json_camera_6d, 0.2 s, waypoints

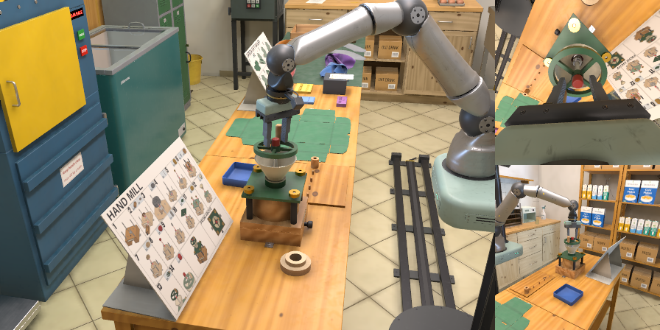R 76 -69 1375, -4 85 52, -84 25 -47, 46. Base. Camera 851, -2 -89 -46
{"arm": {"position": [0.076, -0.069, 1.375], "rotation": [0.536, 0.459, -0.709, -0.843, 0.254, -0.473], "gripper": 0.046}, "base": [0.000, 0.000, 0.000]}

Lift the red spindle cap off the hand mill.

{"arm": {"position": [0.076, -0.069, 1.375], "rotation": [0.536, 0.459, -0.709, -0.843, 0.254, -0.474], "gripper": 0.006}, "base": [0.000, 0.000, 0.000]}
